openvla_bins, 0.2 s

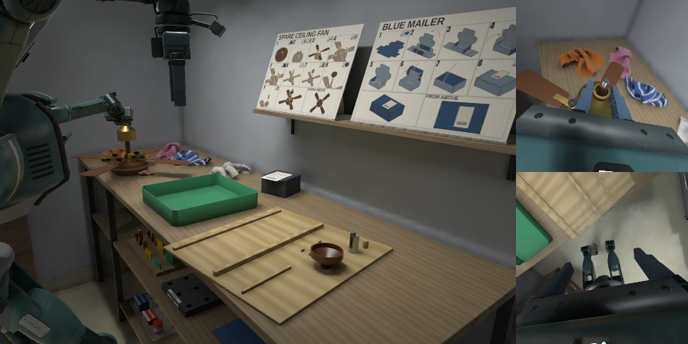R -162 -150 746, -1 96 27, 27 26 -93, 110. L -610 -228 1696, -7 24 97, 100 -3 8, 30. Base. Camera 477, 1 -96 -26

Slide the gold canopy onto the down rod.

128 128 128 128 128 128 255 127 133 130 128 128 128 0 128 128 128
